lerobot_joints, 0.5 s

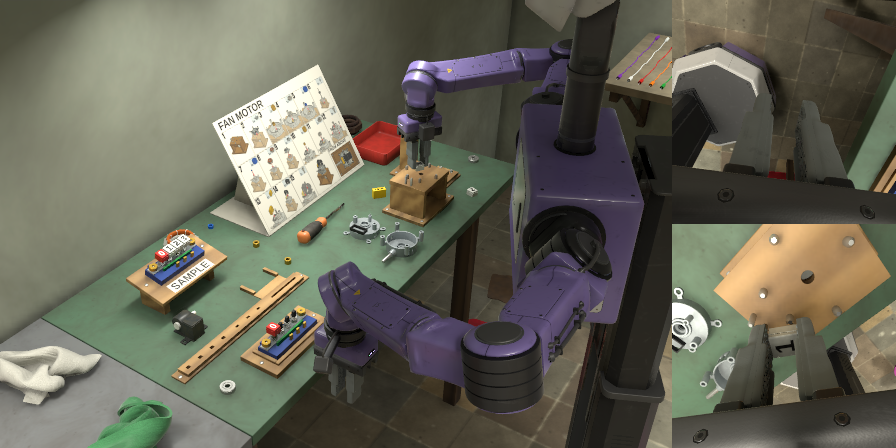R joints 80 109 94 125 58 102 43, 330 -468 970, 0 -1 -100, -85 -52 1, 22. L joints 124 71 45 127 -64 -87 -39, 398 280 941, 0 0 -100, 90 -44 0, 22. Torso joints 785. Base. Camera 256 1236 1916, 13 -82 -55, -99 -15 -1
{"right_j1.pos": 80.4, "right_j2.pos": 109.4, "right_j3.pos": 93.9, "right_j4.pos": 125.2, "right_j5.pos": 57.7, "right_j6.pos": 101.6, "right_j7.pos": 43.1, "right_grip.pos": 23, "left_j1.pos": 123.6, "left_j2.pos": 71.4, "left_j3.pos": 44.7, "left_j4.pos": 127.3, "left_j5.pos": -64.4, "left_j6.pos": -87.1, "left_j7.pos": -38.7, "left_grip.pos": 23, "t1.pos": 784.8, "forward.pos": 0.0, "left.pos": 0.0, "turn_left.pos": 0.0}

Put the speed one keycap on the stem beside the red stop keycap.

{"right_j1.pos": 83.6, "right_j2.pos": 78.5, "right_j3.pos": 93.1, "right_j4.pos": 123.1, "right_j5.pos": 53.1, "right_j6.pos": 107.1, "right_j7.pos": 87.2, "right_grip.pos": 0, "left_j1.pos": 123.7, "left_j2.pos": 71.5, "left_j3.pos": 44.7, "left_j4.pos": 127.3, "left_j5.pos": -64.2, "left_j6.pos": -87.3, "left_j7.pos": -38.8, "left_grip.pos": 23, "t1.pos": 783.7, "forward.pos": 0.3, "left.pos": 0.0, "turn_left.pos": 0.0}
